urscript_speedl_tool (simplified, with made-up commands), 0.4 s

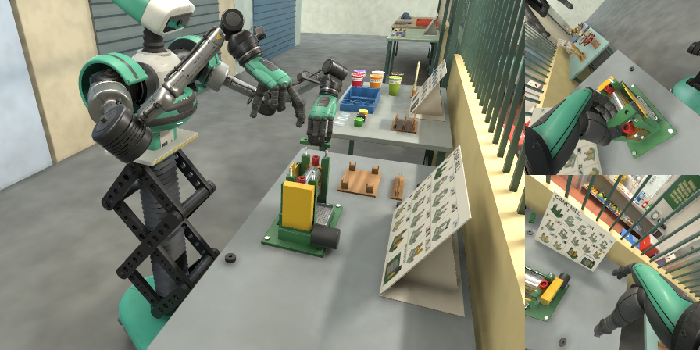R 31 283 875, 0 100 0, 89 0 -45, 96, tips 15 -12 123, 24 105 124, 6 106 125, -10 40 66, -21 39 59. L 164 448 1153, -1 100 0, 43 0 91, 19, tips 16 -30 124, 22 -64 126, 4 -63 126, -12 -60 122, -28 -59 109. Base. Camera 706, 0 44 90, 100 1 0

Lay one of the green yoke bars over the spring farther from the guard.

right: speedl(in_tool([0.000, 0.000, 0.000, 0.00, 0.00, 0.00]), a=5)
right: rq_move(0)
right: set_thumb([0.000, 0.000, 0.000])
right: set_index([0.000, 0.000, 0.000])
right: set_middle([0.000, 0.000, 0.000])
right: set_ring([0.000, 0.000, 0.000])
right: set_little([0.000, 0.000, 0.000])
left: speedl(in_tool([-0.003, -0.005, 0.002, 0.00, 0.00, 0.00]), a=5)
left: rq_move(244)
left: set_thumb([0.000, 0.000, 0.000])
left: set_index([0.000, 0.000, 0.000])
left: set_middle([0.000, 0.000, 0.000])
left: set_ring([0.000, 0.000, 0.000])
left: set_little([0.000, 0.000, 0.000])
set_base([0.000, 0.000, 0.000])
